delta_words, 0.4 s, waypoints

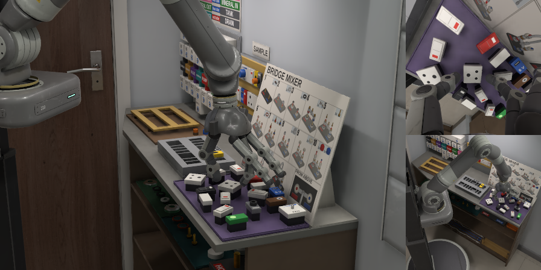R 65 572 1486, 7 100 -5, 83 -9 -55, 56, tips 0 -41 176, 30 125 157, 0 38 178, -30 125 157. Base. Camera 633, 0 30 95, 100 0 0

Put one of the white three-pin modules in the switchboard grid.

R down 17 tipaway 0 close 14t500507500i500500500m500493500r500500500 B500500500
